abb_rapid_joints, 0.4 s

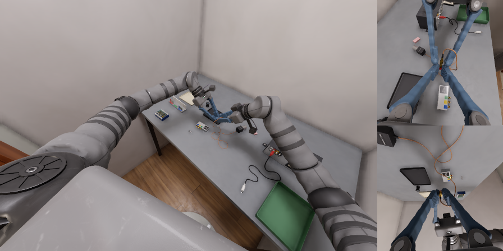R joints 51 14 -48 93 -149 87 135, 603 81 141, 28 61 -74, -95 31 -11, 15. L joints 64 34 -63 70 -98 92 -111, 612 107 124, -10 -71 -70, -95 27 -14, 6. Camera 91 33 624, 60 28 -75, 42 -91 0
T_ROB_R: MoveAbsJ [50.6,14.4,-48.5,92.7,-148.9,87.0,135.1], vmax, fine, tool0;
T_ROB_R: g_MoveTo 14.9;
T_ROB_L: MoveAbsJ [64.4,34.2,-63.0,69.7,-98.0,91.9,-110.9], vmax, fine, tool0;
T_ROB_L: g_MoveTo 6.2;

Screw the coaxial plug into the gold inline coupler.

T_ROB_R: MoveAbsJ [54.5,17.5,-54.8,92.7,-142.7,80.9,109.4], vmax, fine, tool0;
T_ROB_L: g_MoveTo 0.3;
